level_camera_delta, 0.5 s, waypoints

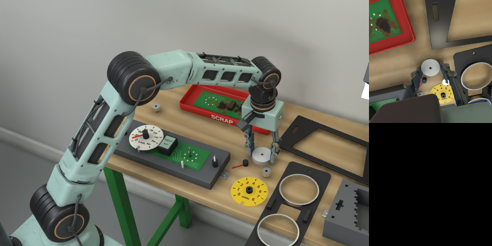R 110 1165 1040, 0 100 -1, 88 0 -48, 54. Base. Camera 1163, -6 70 71, 100 9 0

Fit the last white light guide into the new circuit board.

R427437498500500500491 B500500500
